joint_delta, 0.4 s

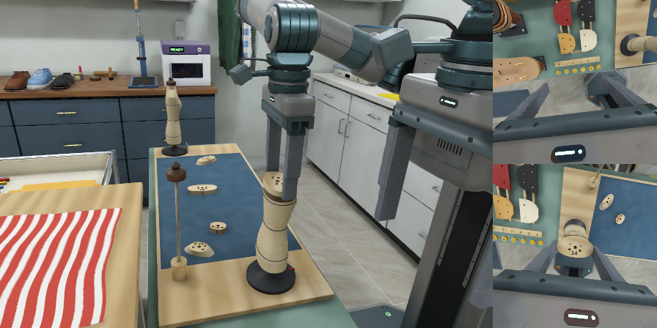R joints 112 8 -100 98 111 -80 87, 526 63 236, 0 0 -100, -2 -100 0, 82. L joints 109 64 -84 120 -71 105 -121, 474 352 298, 0 0 -100, 0 -100 0, 128. Torso joints 671. Base. Camera 741 579 509, -25 -88 -40, -96 26 3

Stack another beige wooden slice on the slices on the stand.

R498499499502497503503495 L500501500500500500499500 B500500500
